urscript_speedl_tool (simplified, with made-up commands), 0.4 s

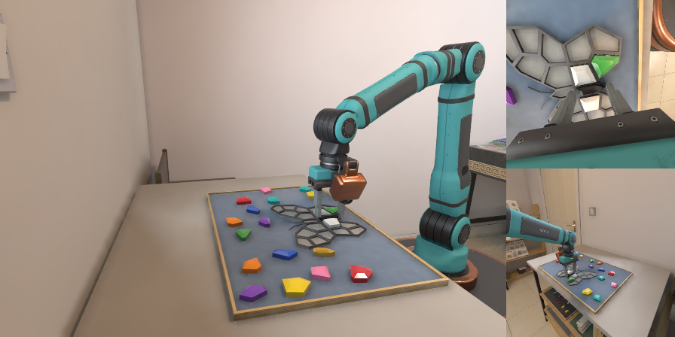R 202 316 749, 0 100 0, 97 0 23, 56. Camera 355, 0 26 97, 100 0 0

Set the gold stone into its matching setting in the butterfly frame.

speedl(in_tool([-0.137, -0.073, -0.030, 0.00, 0.00, -1.08]), a=5)
rq_move(193)
